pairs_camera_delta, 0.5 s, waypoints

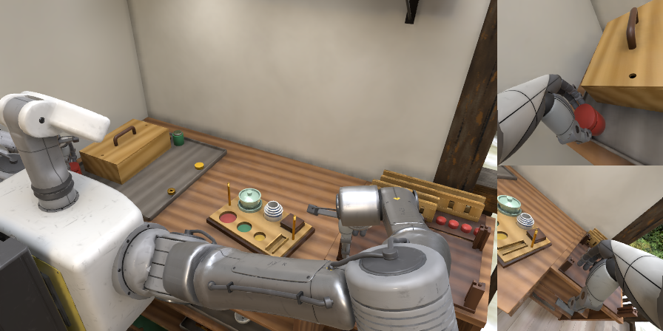R 240 184 939, 2 82 57, 41 -53 74, 70, tips 12 8 134, 25 94 136, 6 94 135, -11 94 131. L -648 -3 1418, 2 81 58, 26 56 -79, 49, tips 12 -13 134, 26 -78 135, 7 -78 136, -11 -47 60. Base. Camera 866, -2 -82 -57

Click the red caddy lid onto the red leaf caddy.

R: position x=+0 y=+0 z=+0 rotation rx=+0.0 ry=+0.0 rz=+0.0 grip=+1 thumb thumb_x=+0 thumb_y=-1 thumb_z=+0 middle middle_x=+0 middle_y=+0 middle_z=+0 ring ring_x=+0 ring_y=+0 ring_z=+0 | L: position x=+0 y=-1 z=-1 grip=+7 thumb thumb_x=+0 thumb_y=+5 thumb_z=+0 index index_x=+0 index_y=-4 index_z=+0 middle middle_x=+0 middle_y=-4 middle_z=+0 ring ring_x=+0 ring_y=+0 ring_z=+0 | base forward=+0 left=+0 turn_left=+0.0
